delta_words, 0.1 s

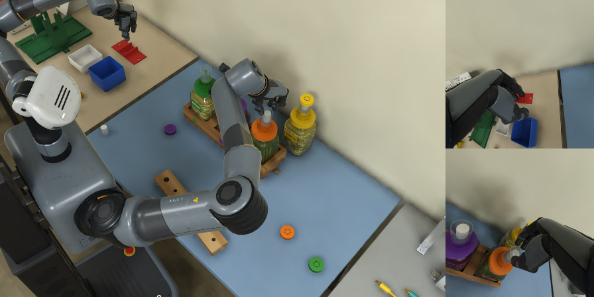R 140 954 844, 0 100 -1, 80 1 60, 24, tips 17 27 123, 25 67 124, 6 68 125, -13 40 66. L -293 955 1166, 1 100 0, -16 0 -99, 26, tips 17 -25 124, 25 -67 125, 6 -67 124, -13 -40 66. Base. Camera 1207, 1 81 59, 100 -1 0

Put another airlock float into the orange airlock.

R right 2 up 1 away 1 open 1t500500500i500500500m500500500r500501500 L right 0 open 1t500501499i500500500m500500500r500500500 B500500500
